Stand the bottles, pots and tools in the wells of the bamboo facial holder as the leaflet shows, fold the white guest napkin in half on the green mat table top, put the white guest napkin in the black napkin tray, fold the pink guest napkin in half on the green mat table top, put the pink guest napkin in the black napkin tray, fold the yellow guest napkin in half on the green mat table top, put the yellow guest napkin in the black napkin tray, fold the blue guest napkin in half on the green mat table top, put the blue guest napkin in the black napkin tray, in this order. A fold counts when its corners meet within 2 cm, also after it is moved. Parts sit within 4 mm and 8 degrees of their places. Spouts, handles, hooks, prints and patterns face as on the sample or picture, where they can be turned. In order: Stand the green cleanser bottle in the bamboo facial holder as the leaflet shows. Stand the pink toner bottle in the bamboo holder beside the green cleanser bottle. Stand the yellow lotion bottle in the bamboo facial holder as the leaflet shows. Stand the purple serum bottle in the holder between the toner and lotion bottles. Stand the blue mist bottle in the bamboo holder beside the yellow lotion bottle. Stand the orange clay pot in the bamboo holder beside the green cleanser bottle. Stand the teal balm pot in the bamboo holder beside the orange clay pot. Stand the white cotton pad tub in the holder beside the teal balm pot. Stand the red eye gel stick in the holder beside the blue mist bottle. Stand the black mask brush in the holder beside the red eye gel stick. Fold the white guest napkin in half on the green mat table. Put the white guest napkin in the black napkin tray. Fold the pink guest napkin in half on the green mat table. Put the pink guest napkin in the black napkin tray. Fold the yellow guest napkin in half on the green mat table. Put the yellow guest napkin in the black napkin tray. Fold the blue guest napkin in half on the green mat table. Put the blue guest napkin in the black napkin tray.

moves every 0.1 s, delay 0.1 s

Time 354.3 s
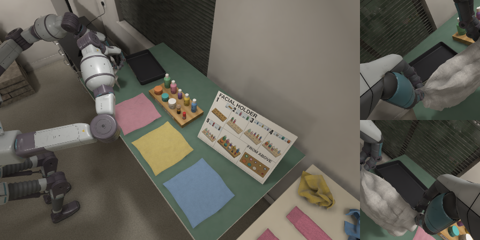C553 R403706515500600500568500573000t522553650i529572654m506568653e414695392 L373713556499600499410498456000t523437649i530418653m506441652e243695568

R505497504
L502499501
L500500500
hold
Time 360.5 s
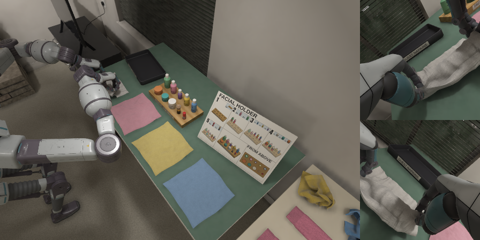C553 R390745506505600504568494573000t522553650i529572654m506568653e413718379 L357754543504600504411505455000t523436650i530417654m506442651e222711566

R513515509497500504500e498502504 L510505506497500504500e514498502
R512516509498500504500e498502505 L509506506497500504500
R511514508498500503500 L508505507497500503500
R510514506498500503500 L507505505497500503500
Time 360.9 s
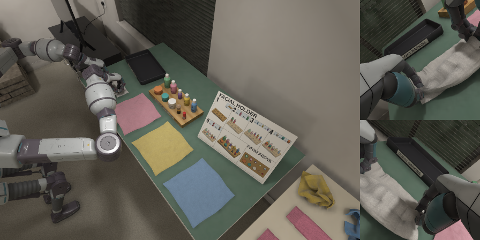C553 R395751509499600500568501573000t522553650i529572654m506568653e412720381 L360756545498600499411498455000t523436650i530417654m506442651e227711566

R508510505499500502500 L506503504498500502500
R506507504499500501500 L504502503499500502500
R503503502 L502501502
R501501501
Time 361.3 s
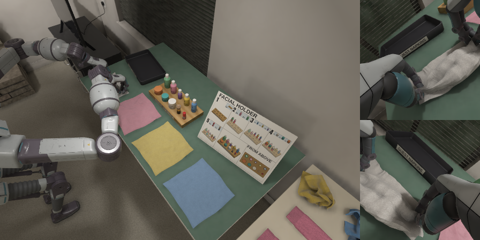C553 R398755511497600497568504573000t522553650i529572654m506568653e412721382 L362757547495600497411494455000t523436650i530417654m506442651e229711566

hold
hold
R496496497 L498499498500500499500
R491492493502500498500 L496498497501500498500
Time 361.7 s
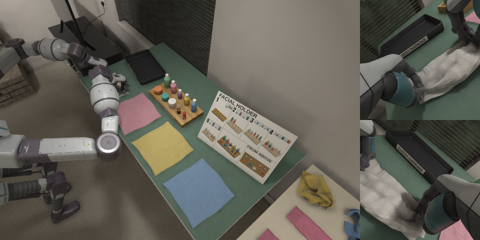C553 R398755511497600497568504573000t522553650i529572654m506568653e412721382 L362757547495600497411494456000t523436650i530417654m506442651e229711566

R485487490503500497500 L493496495502500497500
R481485487503500496500 L491495494503500496500
R480484486503500496500e502493495 L490495493503500496500
R479485486503500496500e503493493 L491497493503500496500
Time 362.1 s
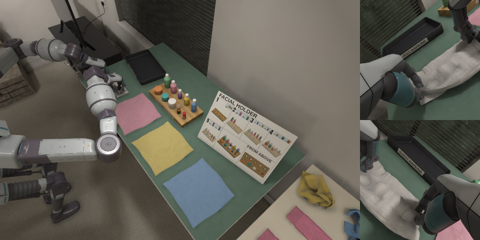C553 R392750507501600501568498573000t522553650i529572654m506568653e413720379 L360756545500600500411500455000t523436650i530417654m506442651e224711566

R478489486503500496500e502495495 L491498493503500497500
R477494485502500497500m501492497 L491499493503500497500
R477501484501500497500 L491500493502500497500
R478506484501500498500 L491501494502500497500
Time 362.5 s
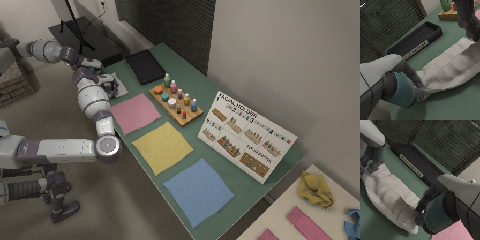C553 R384746502506600505568492573000t522553650i529572654m506568653e413719377 L357755543504600503411505456000t523436650i530417654m506442651e221711566

R478511485501500498500i500482492 L491503494502500498500
R479512486501500498500e498508497 L491504493501500498500
R480512487501500498500e498507498 L492505494501500498500
R482511488501500499500i499482493e498506498 L493504495
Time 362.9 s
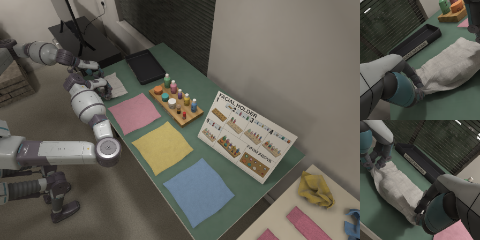C553 R374750495510599508568488572000t523554650i530571654m507567654e412723375 L353756540508599506411510456000t523436650i530417654m506442651e215711565

R485508491501500499500 L495503496501500499500
R490506494 L496502497501500499500
R494504497t502521491
Rm500492496
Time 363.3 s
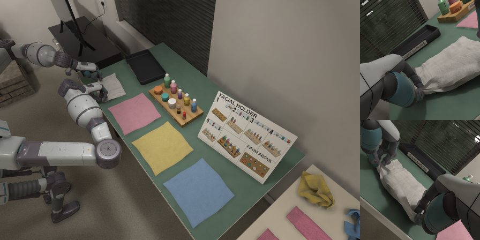C553 R369753492512599509568486572000t523553650i530571654m507567654e412725375 L351757539510599507411512456000t523436650i530417654m506442651e213712564

hold
hold
R504497502 L502499501
R507495505499500501500 L504499503499500501500
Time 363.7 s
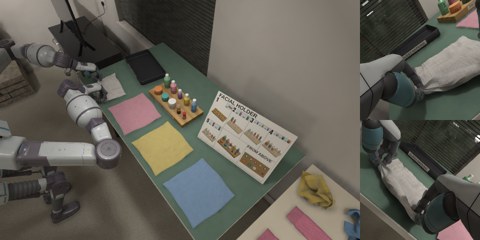C553 R369753492511599509568486572000t523554651i530571654m506567653e412725375 L351757539510599507411512456000t523436650i530417654m506442651e213712565

R511492508498500502500 L506498504498500502500
R514492510498500503500 L508498505498500503500
R516492511498500503500 L509498506498500503500e512495503
R517494511498500503500e502491503 L510498506498500503500e512496503
